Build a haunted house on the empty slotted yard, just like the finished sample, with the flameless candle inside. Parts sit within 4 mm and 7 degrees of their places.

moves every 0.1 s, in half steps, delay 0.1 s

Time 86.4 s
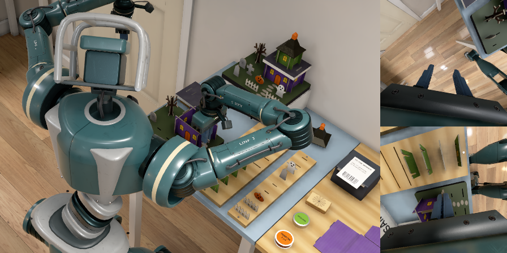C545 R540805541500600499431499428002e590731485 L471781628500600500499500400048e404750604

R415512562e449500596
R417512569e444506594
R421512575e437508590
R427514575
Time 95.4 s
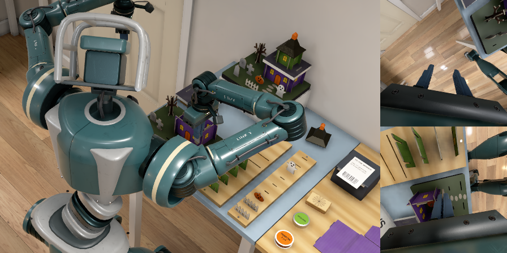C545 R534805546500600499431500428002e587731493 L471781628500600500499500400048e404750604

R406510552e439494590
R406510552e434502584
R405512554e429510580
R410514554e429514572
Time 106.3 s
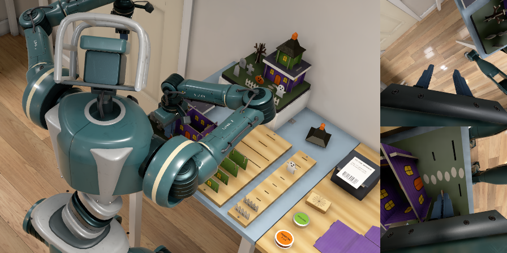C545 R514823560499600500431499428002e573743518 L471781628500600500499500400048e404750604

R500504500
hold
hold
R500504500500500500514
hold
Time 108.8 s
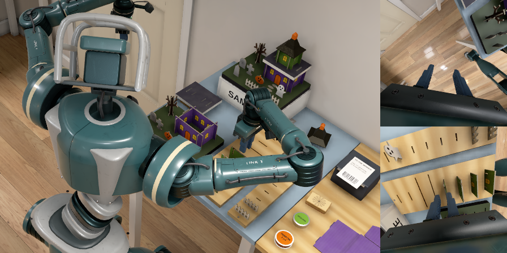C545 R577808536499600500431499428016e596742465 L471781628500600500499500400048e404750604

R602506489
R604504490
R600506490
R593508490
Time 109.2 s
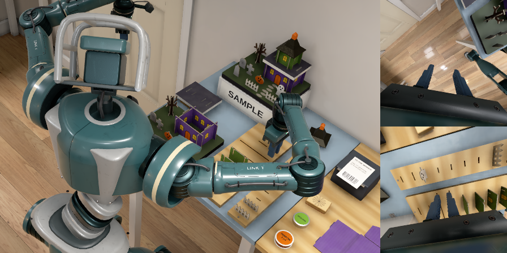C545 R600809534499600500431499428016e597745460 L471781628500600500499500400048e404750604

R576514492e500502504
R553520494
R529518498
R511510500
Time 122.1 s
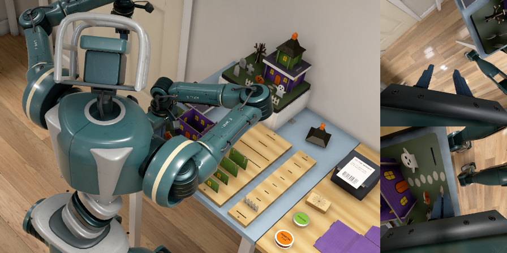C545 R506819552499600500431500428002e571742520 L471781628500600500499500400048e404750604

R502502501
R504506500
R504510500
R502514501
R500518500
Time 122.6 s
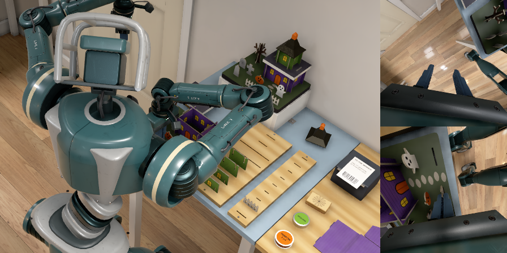C545 R507821552499600500431500428002e571743520 L471781628500600500499500400048e404750604

R500522500
hold
hold
R503504499
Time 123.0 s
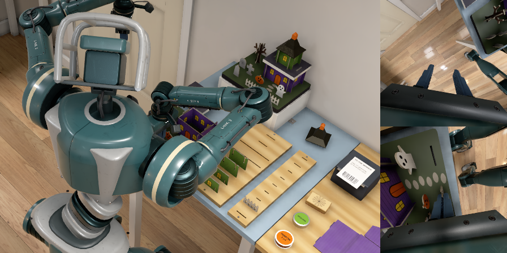C545 R506824552499600500431499428002e571745520 L471781628500600500499500400048e404750604

hold
R503504499500500500514
hold
hold
hold
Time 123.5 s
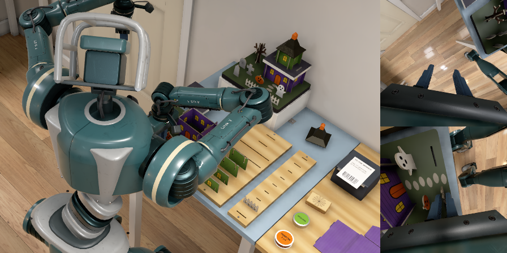C545 R507824552499600500431499428016e571745520 L472781628500600500499500400048e404750604

R497494501
R497476501
R503456497
R527448480
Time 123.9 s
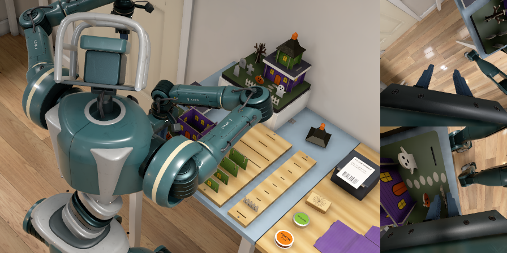C545 R506821552499600500431499428016e571744520 L471781628500600500499500400048e404750604

R551454459
R568472444
R579492436e561486410
R583502433
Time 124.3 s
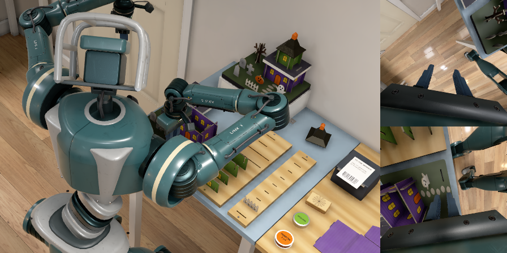C545 R518813543499600501431500428016e580738509 L472781628500600500499500400048e404750604

R583502433
R580504434
R582504435
R583502433
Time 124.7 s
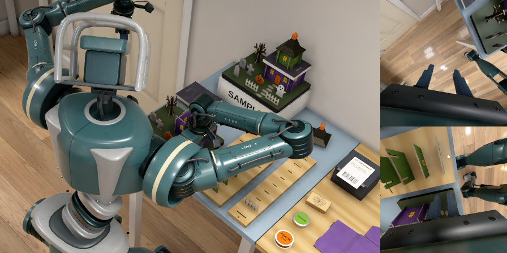C545 R537814528499600501431500428016e592739485 L471781628500600500499500400048e404750604

R583502433e512516370
R583504433
R582504435
R582502435
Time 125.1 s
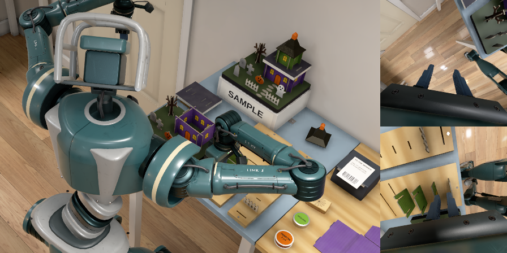C545 R555814514499600501431500428016e596744455 L471781628500600500499500400048e404750604

R583502433
R579506436
R573510442
R555516456
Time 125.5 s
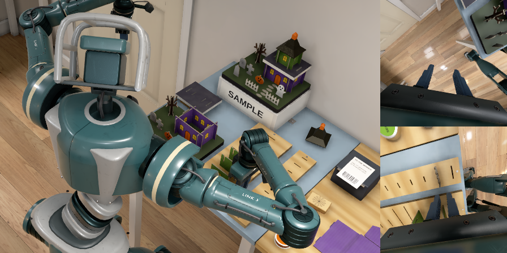C545 R572815500499600501431500428016e589753428 L471781628500600500499500400048e404750604

R536522473
R519516488
hold
hold
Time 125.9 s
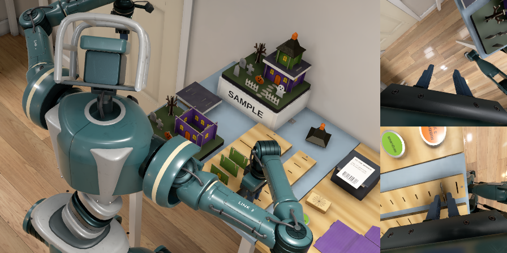C545 R579818494499600500431500428016e584757419 L471781628500600500499500400048e404750604

hold
R499516502
R501530503
R501532503
R500524500
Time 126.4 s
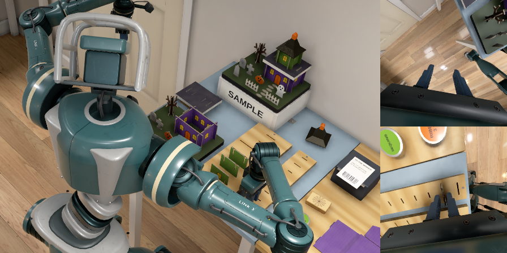C545 R579822495499600500431500428016e585757420 L471781628500600500499500400048e404750604

R500512500
R500504500
hold
R500500500500500500484
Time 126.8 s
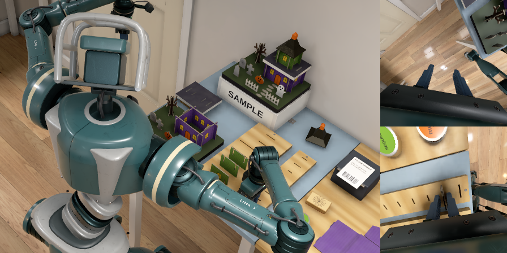C545 R579825495499600500431500428016e585757421 L471781628500600500499500400048e404750604

hold
hold
hold
R500498500
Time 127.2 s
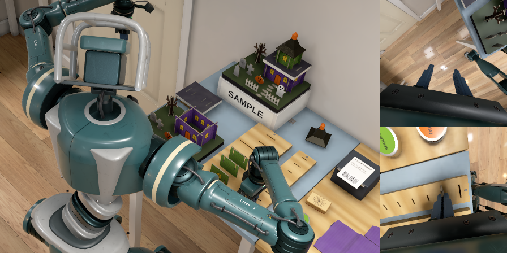C545 R579825495499600500431500428003e585757421 L471781628500600500499500400048e404750604

R500484500
R497466501
R492446505
R480432514
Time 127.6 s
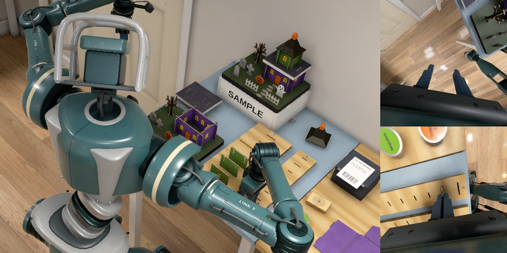C545 R578820495499600500431500428002e585757420 L471781628500600500499500400048e404750604

R455442534
R431462553e539456574
R419484562
R417496563
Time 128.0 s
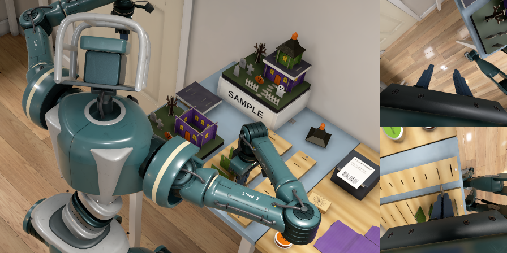C545 R567809504500600500431500428002e590752429 L471781628500600500499500400048e404750604

R412504563
R412504565
R414502566e502462637
R414502564e487466638
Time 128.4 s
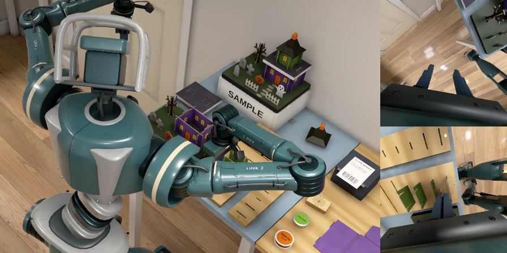C545 R548809517500600499431500428002e596741457 L471781628500600500499500400048e404750604

R414504564e475476636
R414508564e464486632
R423522559
R437538549
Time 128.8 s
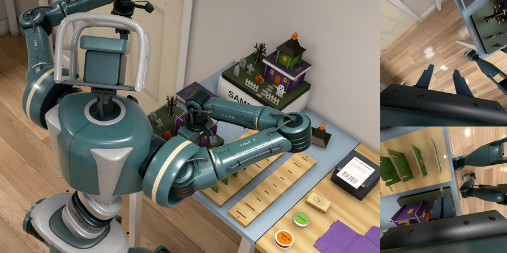C545 R530811531500600499431500428002e591735487 L471781628500600500499500400048e404750604

R461544530
R482540513
R494524504
hold
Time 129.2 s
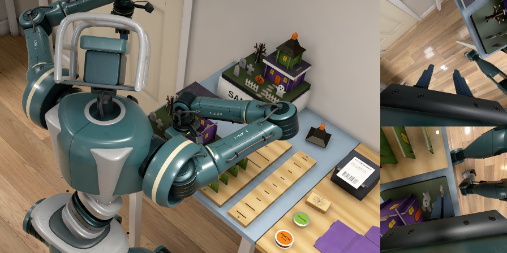C545 R523819536499600500431499428002e585739501 L472781628500600500499500400048e404750604

hold
hold
R501502503
R500506504
R499510502
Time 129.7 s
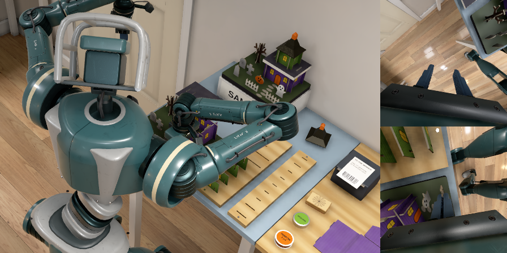C545 R523820536499600500431499428002e585740501 L471781628500600500499500400048e404750604

R500514500
R500518500
R500520500
R500514500
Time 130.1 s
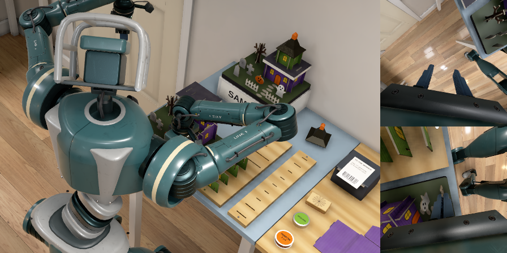C545 R522823536499600500431499428002e585742502 L471781628500600500499500400048e404750604

hold
hold
R500504500500500500514
hold
hold
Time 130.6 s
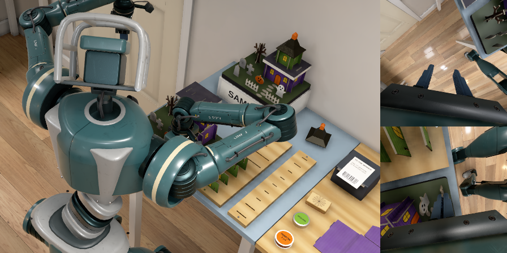C545 R522824536499600500431500428004e585743503 L471781628500600500499500400048e404750604

hold
R500484500 L509504499500492500540
R502460501 L523510496500478500540
R516442497 L533516493500468500540
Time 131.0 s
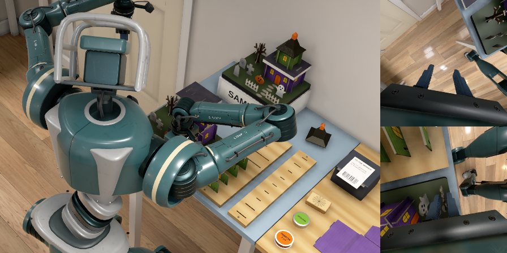C545 R522823536499600500431500428016e585743503 L472782628500600500501500400051e404750604

R541432494e519460443 L537518492500464500540
R571442488e528470419 L537518492500464500540
R593464486e534492404 L537518492500464500532
R604482483e531508400 L537518492500464500500
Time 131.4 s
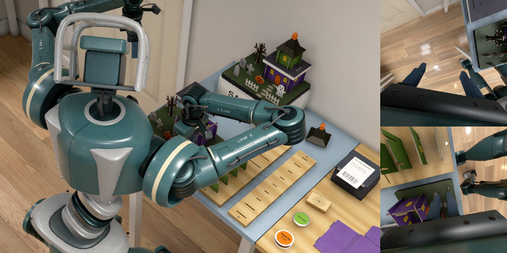C545 R531810535499600501431500428016e589736491 L480785626500600500527500404087e410751606

R609490483e526516403 L537518492500464500500
R609492483e516516412 L539518493500464500500
R610492481 L539518493500464500500
R609494483 L537518492500462500500
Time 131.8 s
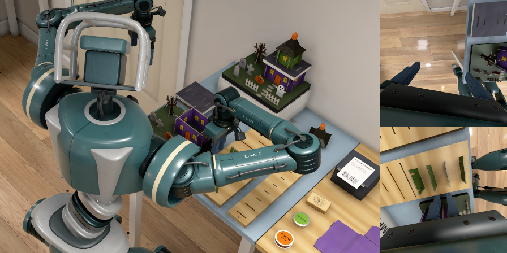C545 R555807532499600500431500428016e595738469 L488789625500600500552500415110e417752607

R604496485 L537516492500462500500
R588504486 L537518492500464500500
R561514491 L536518494500464500500
R536516494 L536518494500464500500
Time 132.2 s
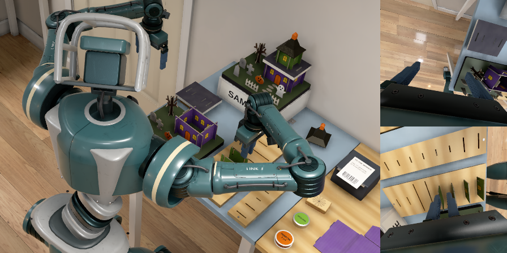C545 R577806529499600500431499428016e596743456 L496793623500600500574500433110e424753607

L537518492500464500500e532502499
R502502501 L537518492500464500500e530500499
L537516492500464500500
L537518492500464500500
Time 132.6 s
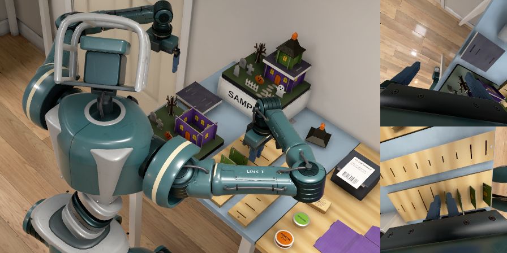C545 R581808528499600500431500428016e596744454 L504797621500600500590500456110e431754607

L537518492500464500500
L537518492500464500500
L537518492500464500500
L537518492500464500500
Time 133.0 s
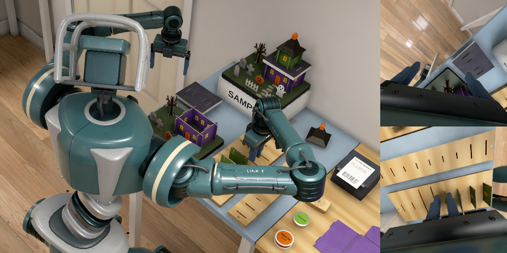C545 R581808528499600500431500428016e596744455 L513801620499600500598501482110e439756607

L537518492501464498500
L536518494501464498500
L536518494500464500500
L537516492500466500500
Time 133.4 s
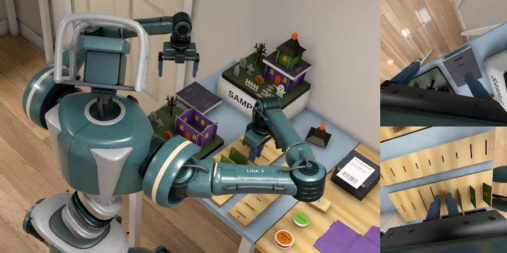C545 R581808528500600500431500428016e596744455 L521805618500600500599500510110e447758605

L539516493500464500500e535500487
L539518493500464500500
L537518492500464500500
L535520492500464500500
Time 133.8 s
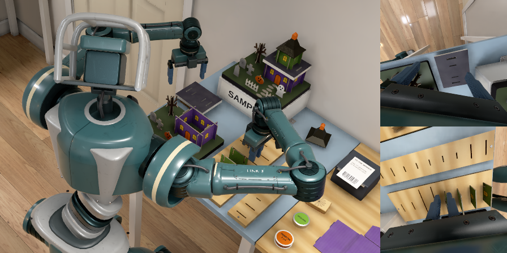C545 R581808528500600500431500428016e596744455 L529809617500600500593500537110e455759602

L534520494500464500500
L534522494500464500500
L534524494502464501500
L527530495502470501500
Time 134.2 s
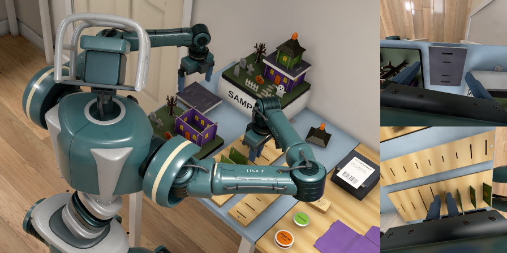C545 R581808528500600500431500428016e596744455 L537813615500600499579501561110e463761598

L516536497500484500500
L507532498500494500500
hold
L500502500501500498500
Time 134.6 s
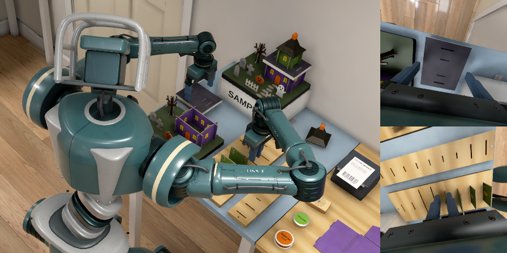C545 R581808528500600500431500428016e596744455 L541820615499600500569501572110e468764595

hold
L500500500
L501506498
L500516496
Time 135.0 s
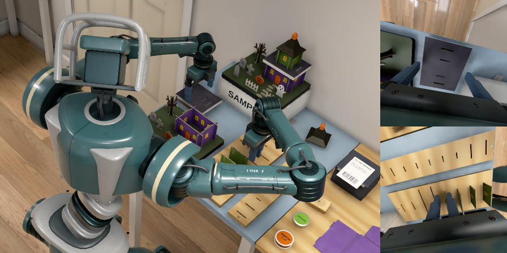C545 R581808528500600500431500428016e596744455 L541820615500600500569500572110e468764595

L500516496502500501500
hold
L500500500
hold
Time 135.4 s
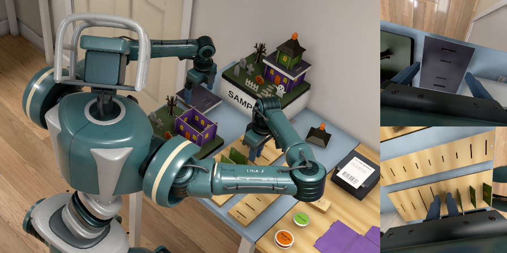C545 R581808528499600500431500428016e596744455 L541823614500600501569499572110e468766595

hold
L500502500
L500506500
L500510500
L500514500
L500520500
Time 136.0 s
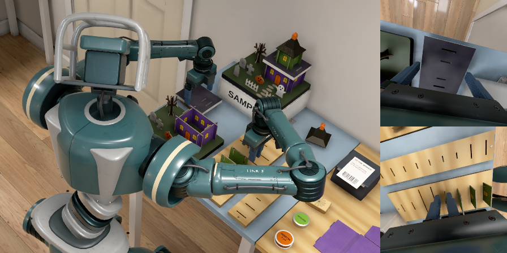C545 R581808528499600500431500428016e596744455 L541824614500600501569500572110e468766595

L500522500
L500516500
hold
hold
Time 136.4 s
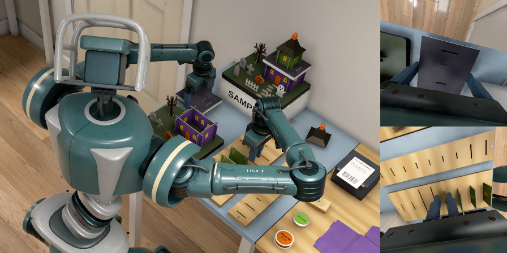C545 R581808528499600500431500428016e596744455 L541828614500600501569500572110e468768595

hold
L500500500500500500497
hold
hold
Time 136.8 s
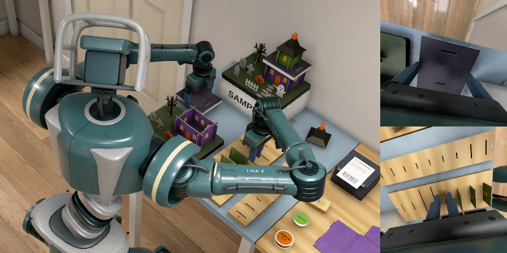C545 R581808528499600500431500428016e596744455 L541828614500600501569500572107e468768595

L500500500500500500497
hold
L500500500500500500496
L500492500500500500509e501488503
L500478500
L500460500500500500509
L500442500
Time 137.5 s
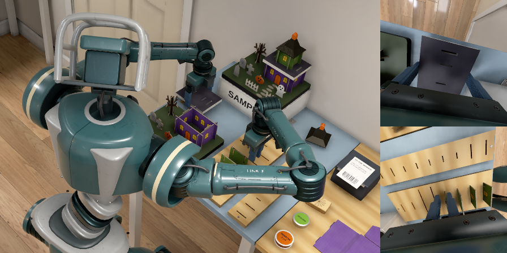C545 R581808528499600500431500428016e596744455 L541826614500600501569499572107e468766595

L500424494
L497416480
L495426457
L494448431e486474510
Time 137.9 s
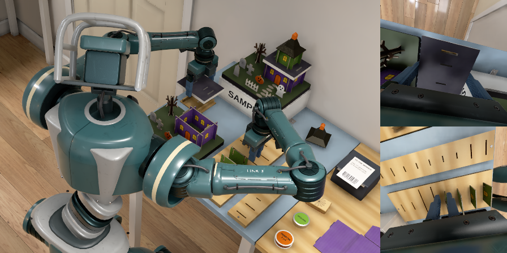C545 R581808528499600500431500428016e596744455 L541811612500600501569499572107e467760596

L492474412
L491488405
L490496400
L490498400
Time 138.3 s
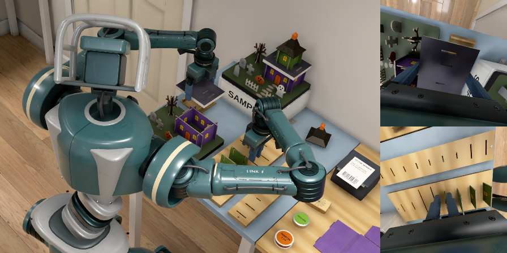C545 R581808528499600500431500428016e596744454 L539803595500600502569499572107e464757598

L491500405
L492502414
L494510431e514500492
L497516456e511502493
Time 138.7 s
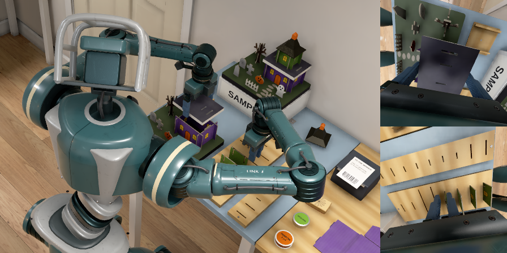C545 R581808528499600500431500428016e596744455 L537803574500600501569499572107e466758597

L498514476
L499508491
hold
hold
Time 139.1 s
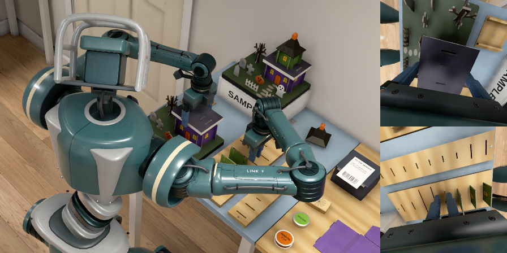C545 R581808528499600500431500428016e596744455 L537806567500600501569499572107e467759596

hold
L500504500
L499510502
L499514502
L500514500
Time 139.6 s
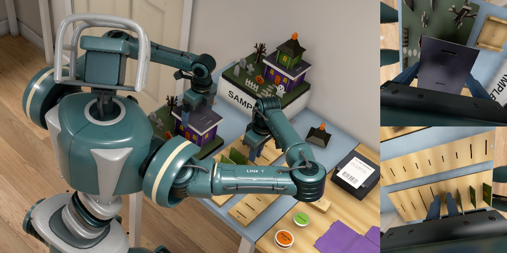C545 R581808528499600500431500428016e596744455 L537807568500600501569499572107e467760596

L501516498
L500516500
L500510500
hold
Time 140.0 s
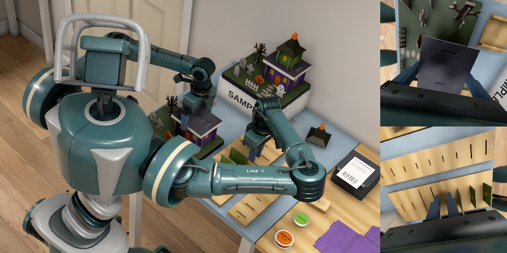C545 R581808528499600500431500428016e596744455 L537810568500600501569500572107e467761596

hold
L500502500500500500510
hold
L500490500
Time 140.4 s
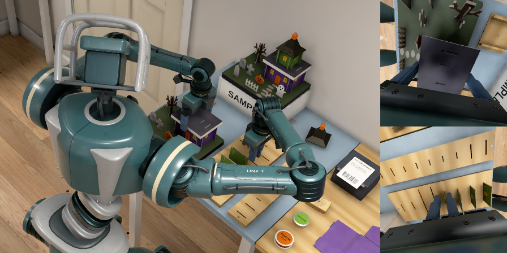C545 R581808528499600500431500428016e596744455 L537811568500600501569499572110e467762596

L500468500
L493446506
L481428516
L462432533
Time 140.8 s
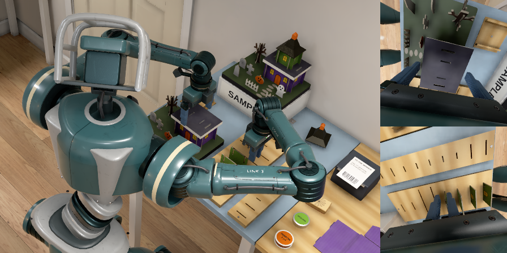C545 R581808528499600500431500428016e596744455 L535802569500600501569499572110e467759596

L441450550e435458531
R493500506e500492511 L427472565e417462533
R480500518 L421486569e409482532
R469502531 L419494568
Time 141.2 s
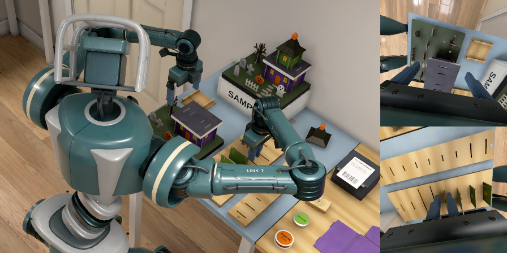C545 R580808529499600500431500428016e596744455 L522792580500600501569499572110e454751603

R463508537 L419498568
R465510536 L420496571
R473518526 L418494570
R484516515 L422494567
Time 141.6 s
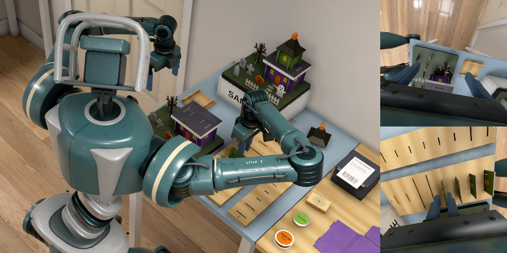C545 R573810536500600500431500428016e596742465 L504792595500600501569499572110e433751607

L424496566
L434496557e432494494
L449496545e447494493
L468498529
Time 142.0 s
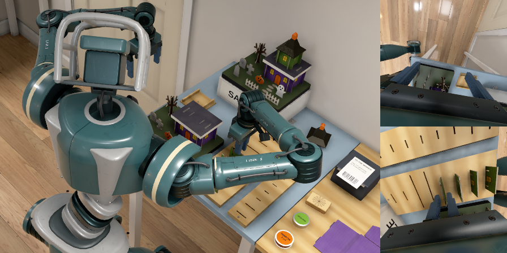C545 R571812538499600500431500428016e596742468 L489790609500600500569500572110e416752607

L487500512
hold
hold
hold
R502512501
